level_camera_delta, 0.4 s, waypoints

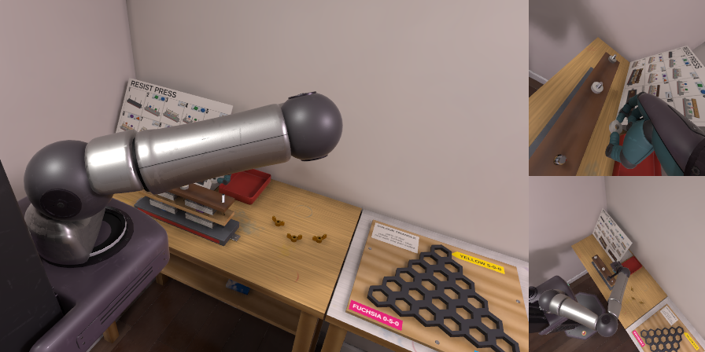R -95 581 816, 0 100 0, -86 0 50, 10, tips 18 29 106, 18 62 108, 6 45 63, -10 42 56, -22 41 51. Base. Camera 700, 5 56 83, 100 -8 0

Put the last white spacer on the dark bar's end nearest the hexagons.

R510477473500564501490t499502499i501494497m500499501r500500500l500500500 B500500500
